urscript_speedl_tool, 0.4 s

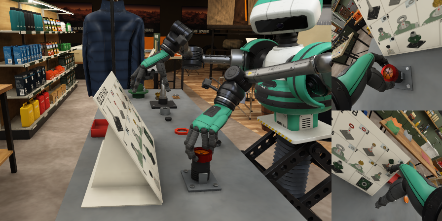R -47 190 946, 0 100 0, -99 0 -14, 96, tips 15 -12 123, 23 106 124, 6 106 125, -10 40 66, -21 39 60. L 105 311 684, 0 100 0, 81 0 59, 49, tips 16 -14 125, 25 -79 125, 6 -78 125, -10 -41 57, -21 -40 52. Base. Camera 1249, 1 27 96, 100 -2 0

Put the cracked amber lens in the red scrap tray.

speedl(in_tool([0.000, 0.000, 0.000, 0.00, 0.00, 0.00]), a=5) # right
rq_move(0) # right
set_thumb([0.000, 0.000, 0.000]) # right
set_index([0.000, 0.000, 0.000]) # right
set_middle([0.000, 0.000, 0.000]) # right
set_ring([0.000, 0.000, 0.000]) # right
set_little([0.000, 0.000, 0.000]) # right
speedl(in_tool([0.002, 0.007, 0.002, 0.01, 0.01, -2.05]), a=5) # left
rq_move(164) # left
set_thumb([0.000, 0.000, 0.000]) # left
set_index([0.000, 0.000, 0.000]) # left
set_middle([-0.002, -0.002, 0.002]) # left
set_ring([0.000, -0.001, -0.002]) # left
set_little([-0.001, -0.002, -0.002]) # left
set_base([0.000, 0.000, 0.000])
